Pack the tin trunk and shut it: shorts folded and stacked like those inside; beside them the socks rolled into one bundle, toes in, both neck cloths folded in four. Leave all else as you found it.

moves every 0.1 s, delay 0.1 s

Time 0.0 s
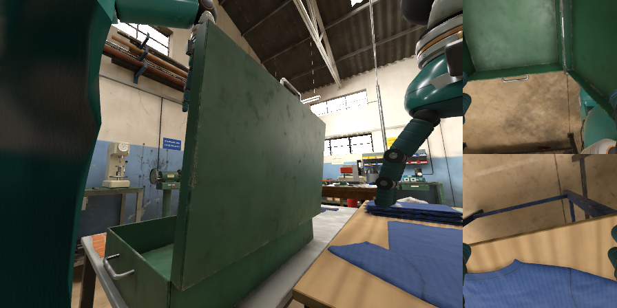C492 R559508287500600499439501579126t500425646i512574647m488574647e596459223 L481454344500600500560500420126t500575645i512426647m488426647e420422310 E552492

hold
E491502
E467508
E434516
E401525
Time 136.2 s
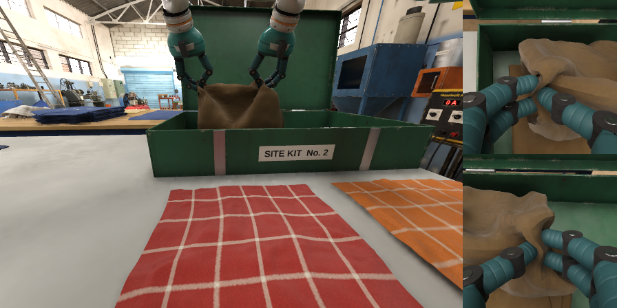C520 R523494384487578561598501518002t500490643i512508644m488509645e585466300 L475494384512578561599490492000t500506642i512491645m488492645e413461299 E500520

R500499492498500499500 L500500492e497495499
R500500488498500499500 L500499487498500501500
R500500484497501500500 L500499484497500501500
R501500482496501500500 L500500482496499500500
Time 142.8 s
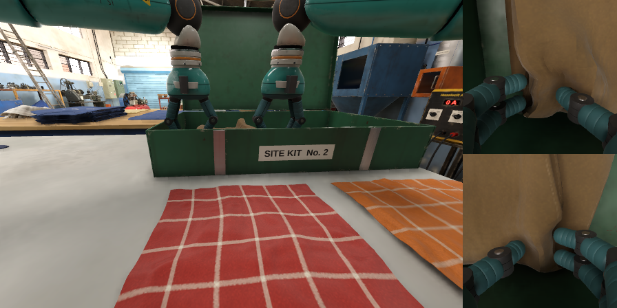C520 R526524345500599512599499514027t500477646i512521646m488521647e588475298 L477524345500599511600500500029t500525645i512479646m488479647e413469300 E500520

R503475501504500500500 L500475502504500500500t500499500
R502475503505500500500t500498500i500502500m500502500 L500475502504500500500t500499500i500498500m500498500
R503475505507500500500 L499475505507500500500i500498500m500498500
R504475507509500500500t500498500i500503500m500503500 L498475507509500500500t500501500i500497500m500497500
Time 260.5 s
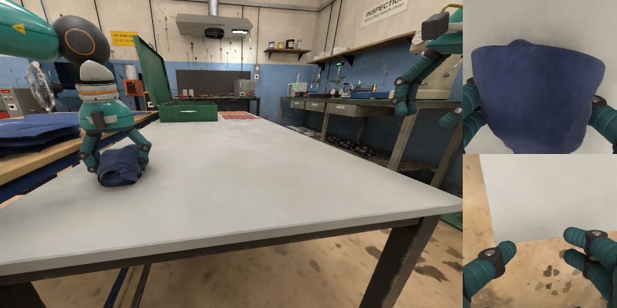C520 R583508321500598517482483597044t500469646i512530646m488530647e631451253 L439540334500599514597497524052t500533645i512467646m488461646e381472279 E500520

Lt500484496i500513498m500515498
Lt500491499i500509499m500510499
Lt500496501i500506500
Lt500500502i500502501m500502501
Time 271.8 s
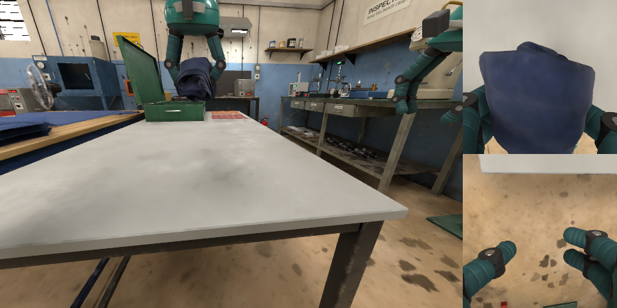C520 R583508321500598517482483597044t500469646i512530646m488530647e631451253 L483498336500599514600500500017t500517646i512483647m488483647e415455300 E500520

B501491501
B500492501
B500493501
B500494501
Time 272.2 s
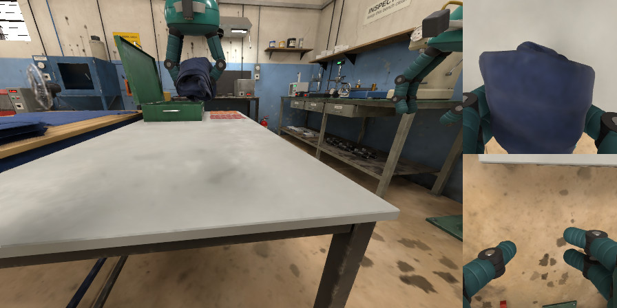C520 R583508321500599517482483597044t500469646i512530646m488530647e631451253 L483498336500599514600500500017t500517646i512483647m488483647e415455300 E500520

B501495501
B501496501
hold
hold
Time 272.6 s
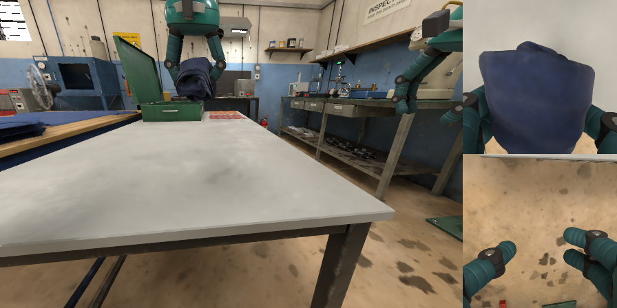C520 R583508321500598517482483597044t500469646i512530646m488530647e631451253 L483498336500599514600500500017t500517646i512483647m488483647e415455300 E500520

B500499500
B500497500
B500495501
B500494501
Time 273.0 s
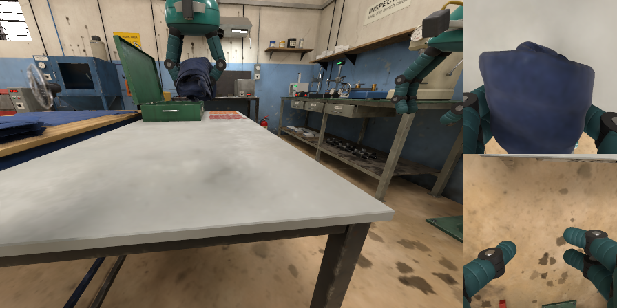C520 R583508321500598517482483597044t500469646i512530646m488530647e632451253 L483498336500599514600500500017t500517646i512483647m488483647e416455300 E500520

B500493501
B501492501
B501491501
B501490501
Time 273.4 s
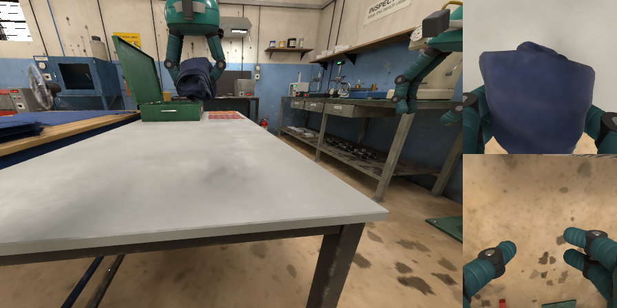C520 R583508321500598517482483597044t500469646i512530646m488530647e632451254 L483498336500599514600500500017t500517646i512483647m488483647e416455300 E500520

B501490502
B500490502
B500490502
B501490501
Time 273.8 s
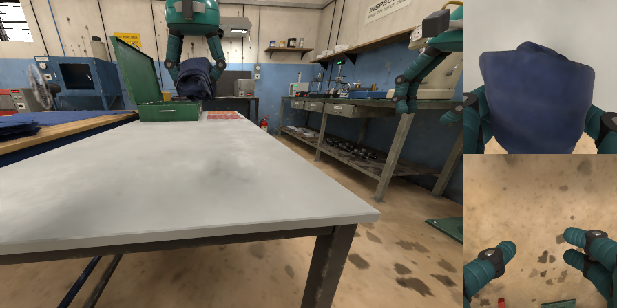C520 R583508321500599517482483597044t500469646i512530646m488530647e631451253 L483498336500599514600500500017t500517646i512483647m488483647e415455300 E500520

B501491501
B501491501
B500492501
B500494501
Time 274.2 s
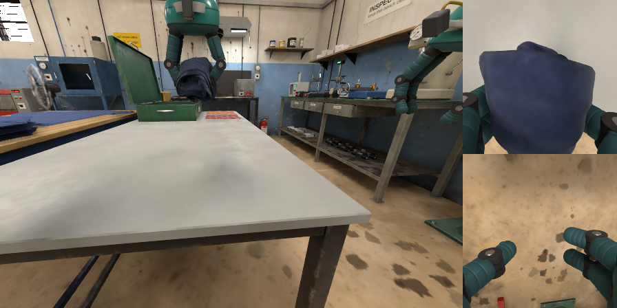C520 R583508321500599517482483597044t500469646i512530646m488530647e631451253 L483498336500599514600500500017t500517646i512483647m488483647e415455300 E500520

B500496501
B500497501
B500498500
hold
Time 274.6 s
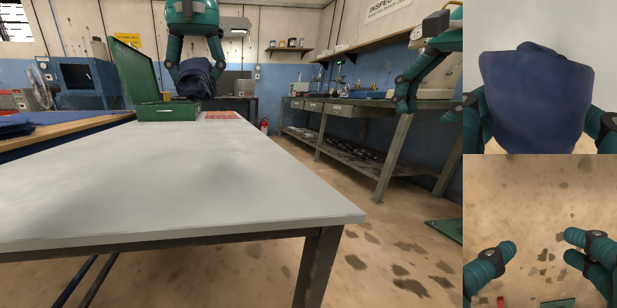C520 R583508321500598517482483597044t500469646i512530646m488530647e631451253 L483498336500599514600500500017t500517646i512483647m488483647e415455300 E500520

B501498500
B501497501
B500496501
B500494501
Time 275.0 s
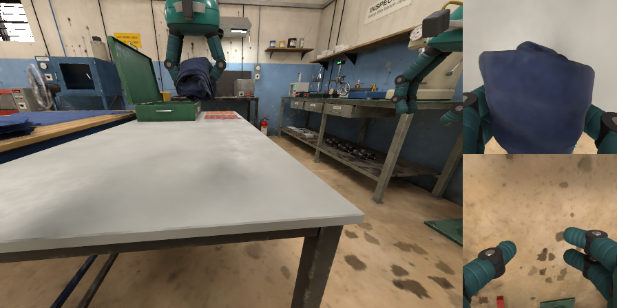C520 R583508321500598517482483597044t500469646i512530646m488530647e632451253 L483498336500599514600500500017t500517646i512483647m488483647e416455300 E500520

B500493501
B501492501
B501491501
B501490502
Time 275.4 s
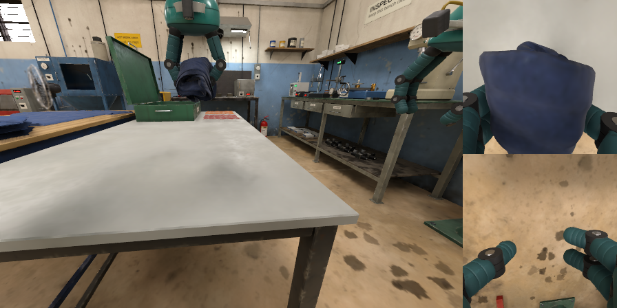C520 R583508321500598517482483597044t500469646i512530646m488530647e631451253 L483498336500599514600500500017t500517646i512483647m488483647e415455300 E500520

B500490502
B500490501
B501490501
B501490502
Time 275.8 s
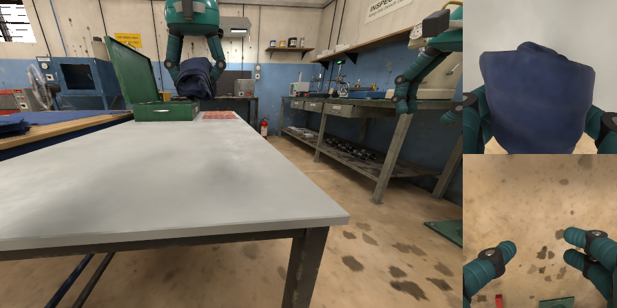C520 R583508321500598517482483597044t500469646i512530646m488530647e631451253 L483498336500599514600500500017t500517646i512483647m488483647e415455300 E500520

B501490502
B500491501
B500492501
B500494501
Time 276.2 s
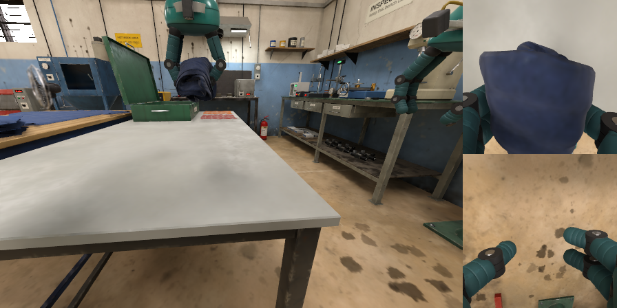C520 R583508321500599517482483597044t500469646i512530646m488530647e631451253 L483498336500599514600500500017t500517646i512483647m488483647e415455300 E500520

B501495501
B501497500
B500498500
hold
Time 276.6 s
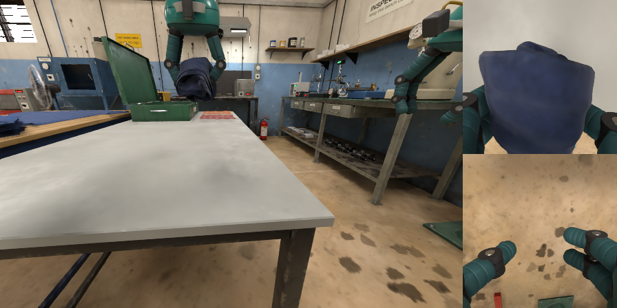C520 R583508321500598517482483597044t500469646i512530646m488530647e631451253 L483498336500599514600500500017t500517646i512483647m488483647e415455300 E500520

B500499501
B500497501
B500495501
B501494500
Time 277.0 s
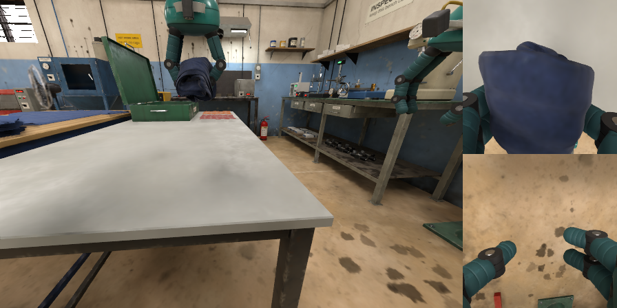C520 R583508321500598517482483597044t500469646i512530646m488530647e632451253 L483498336500599514600500500017t500517646i512483647m488483647e416455300 E500520

B501493501
B501492501
B500491501
B500491501
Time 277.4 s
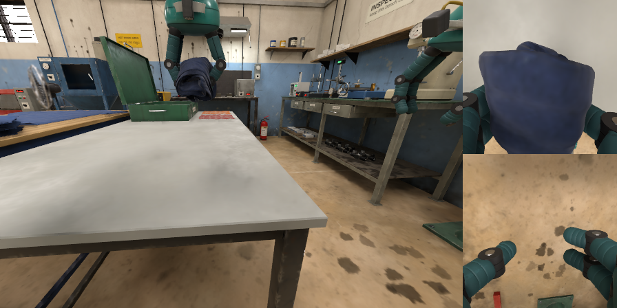C520 R583508321500598517482483597044t500469646i512530646m488530647e632451253 L483498336500599514600500500017t500517646i512483647m488483647e416455300 E500520

B501490502
B501490502
B501490502
B501490501
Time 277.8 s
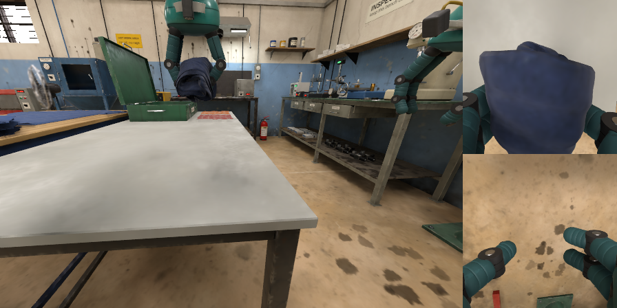C520 R583508321500598517482483597044t500469646i512530646m488530647e631451253 L483498336500599514600500500017t500517646i512483647m488483647e415455300 E500520

B500490501
B500491501
B500493501
B501494501
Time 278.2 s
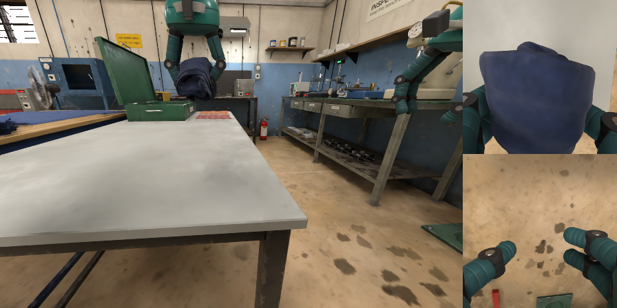C520 R583508321500598517482483597044t500469646i512530646m488530647e631451253 L483498336500599514600500500017t500517646i512483647m488483647e415455300 E500520

B501495501
B500496501
hold
hold
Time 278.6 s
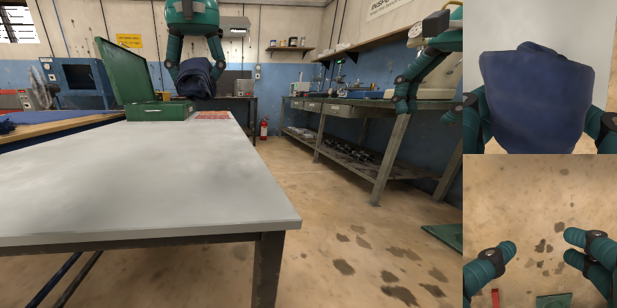C520 R583508321500599517482483597044t500469646i512530646m488530647e631451253 L483498336500599514600500500017t500517646i512483647m488483647e415455300 E500520

B500499500
B501497500
B501495501
B500494501
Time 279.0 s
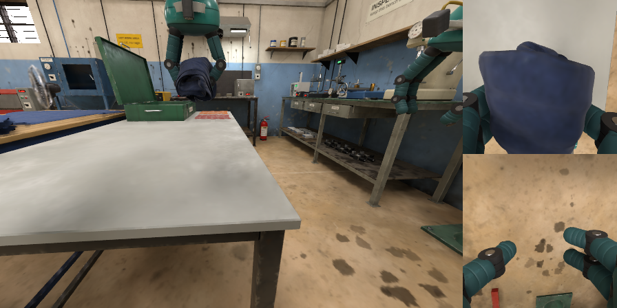C520 R583508321500598517482483597044t500469646i512530646m488530647e632451253 L483498336500599514600500500017t500517646i512483647m488483647e416455300 E500520

B500493501
B501492501
B501491501
B501491502
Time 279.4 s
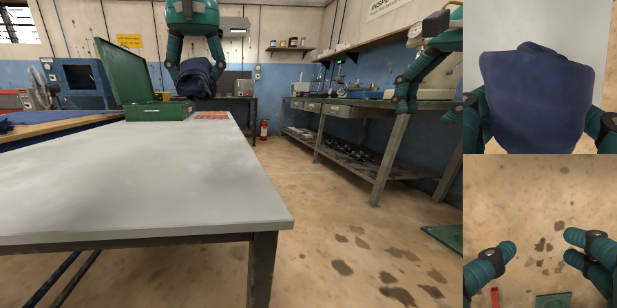C520 R583508321500598517482483597044t500469646i512530646m488530647e632451254 L483498336500599514600500500017t500517646i512483647m488483647e416455300 E500520

B500490502
B500490502
B501490501
B501490501
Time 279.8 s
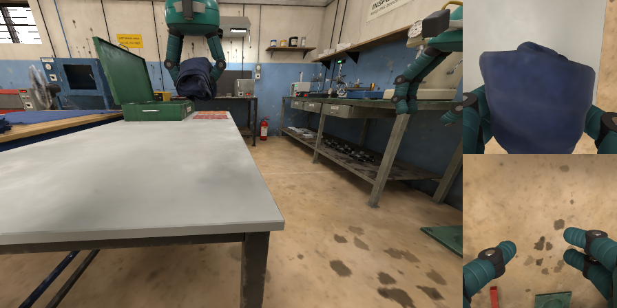C520 R583508321500598517482483597044t500469646i512530646m488530647e631451253 L483498336500599514600500500017t500517646i512483647m488483647e415455300 E500520

B501490501
B500491502
B500492501
B500493501
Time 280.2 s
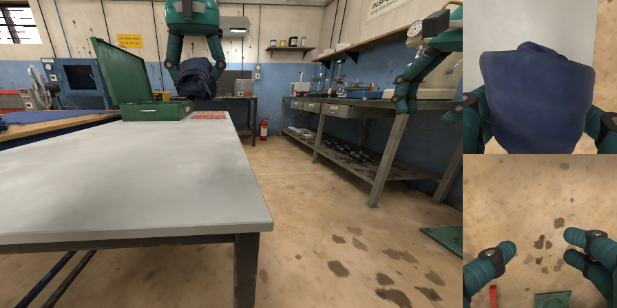C520 R583508321500599517482483597044t500469646i512530646m488530647e631451253 L483498336500599514600500500017t500517646i512483647m488483647e415455300 E500520

B501495501
B501496501
hold
hold
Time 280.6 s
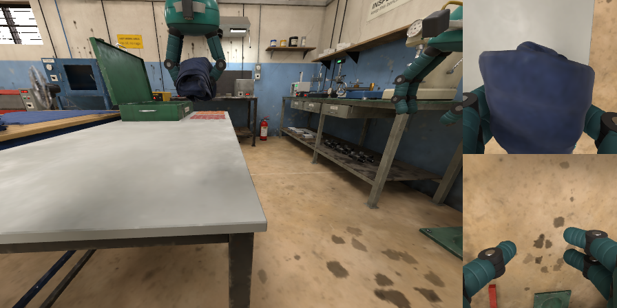C520 R583508321500598517482483597044t500469646i512530646m488530647e631451253 L483498336500599514600500500017t500517646i512483647m488483647e415455300 E500520

B500499500
B500497500
B500496501
B500494501
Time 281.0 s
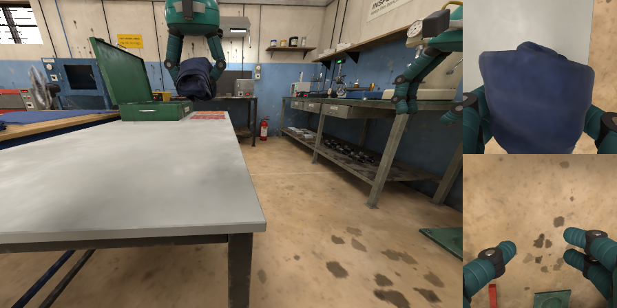C520 R583508321500598517482483597044t500469646i512530646m488530647e632451253 L483498336500599514600500500017t500517646i512483647m488483647e416455300 E500520

B500493501
B501492501
B501491501
B501490501
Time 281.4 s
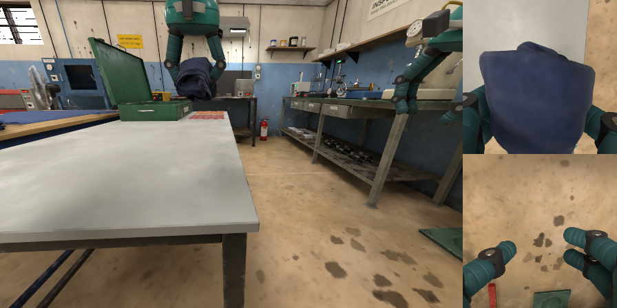C520 R583508321500598517482483597044t500469646i512530646m488530647e631451253 L483498336500599514600500500017t500517646i512483647m488483647e415455300 E500520

B501490502
B500490502
B500490502
B501490501
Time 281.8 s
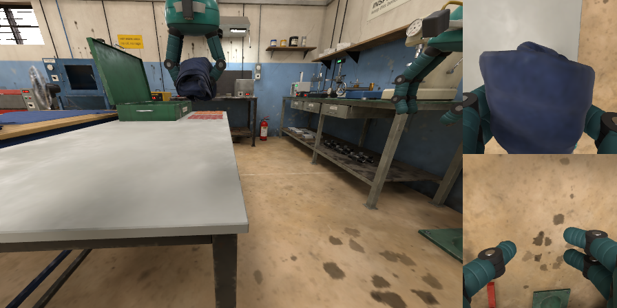C520 R583508321500599517482483597044t500469646i512530646m488530647e631451253 L483498336500599514600500500017t500517646i512483647m488483647e415455300 E500520

B501492501
B500493501
B500494501
B500495501
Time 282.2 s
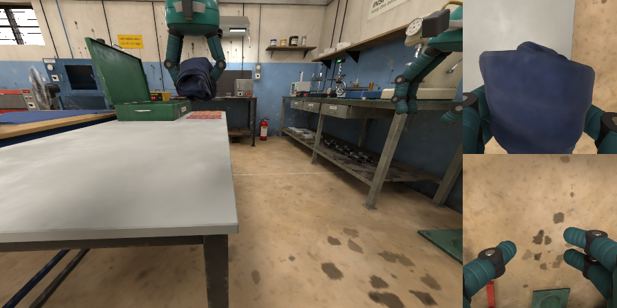C520 R583508321500599517482483597044t500469646i512530646m488530647e631451253 L483498336500599514600500500017t500517646i512483647m488483647e415455300 E500520

hold
hold
B501499501
B501498503
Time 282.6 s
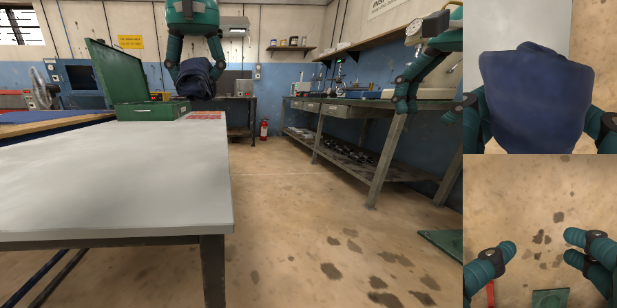C520 R583508321500599517482483597044t500469646i512530646m488530647e631451253 L483498336500599514600500500017t500517646i512483647m488483647e415455300 E500520

B500497505
B500495508
B500494510
B501493511
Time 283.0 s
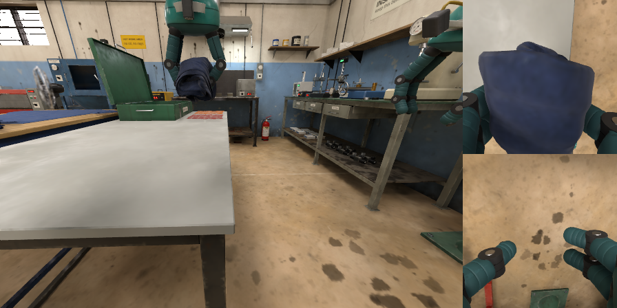C520 R583508321500598517482483597044t500469646i512530646m488530647e631451253 L483498336500599514600500500017t500517646i512483647m488483647e415455300 E500520

B501492513
B501491515
B500490516
B500490516
